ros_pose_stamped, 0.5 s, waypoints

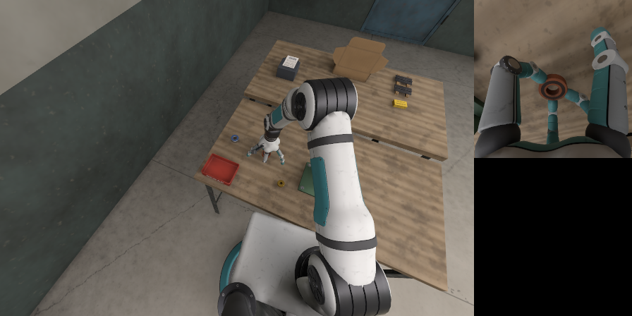R 556 239 38, -1 -1 -100, 100 6 -1, 40, tips 0 -29 132, 89 -29 145, 17 23 132, -16 22 132, -89 -29 145. Camera 6 211 923, 47 16 -87, 33 -94 0
pose: {position: {x: 0.5559, y: 0.2391, z: 0.0379}, orientation: {x: -0.684, y: -0.729, z: 0.005, w: 0.002}}
gripper: {position: 0.0403}
thumb: {thumb_x: 0.0000, thumb_y: -0.0287, thumb_z: 0.1324}
index: {index_x: 0.0893, index_y: -0.0292, index_z: 0.1453}
middle: {middle_x: 0.0166, middle_y: 0.0229, middle_z: 0.1322}
ring: {ring_x: -0.0164, ring_y: 0.0221, ring_z: 0.1322}
little: {little_x: -0.0886, little_y: -0.0290, little_z: 0.1448}

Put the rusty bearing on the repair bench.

pose: {position: {x: 0.5556, y: 0.2387, z: 0.0026}, orientation: {x: -0.684, y: -0.729, z: 0.002, w: 0.001}}
gripper: {position: 0.0253}
thumb: {thumb_x: 0.0000, thumb_y: -0.0237, thumb_z: 0.1299}
index: {index_x: 0.0889, index_y: -0.0291, index_z: 0.1455}
middle: {middle_x: 0.0132, middle_y: 0.0184, middle_z: 0.1297}
ring: {ring_x: -0.0133, ring_y: 0.0176, ring_z: 0.1297}
little: {little_x: -0.0896, little_y: -0.0287, little_z: 0.1447}
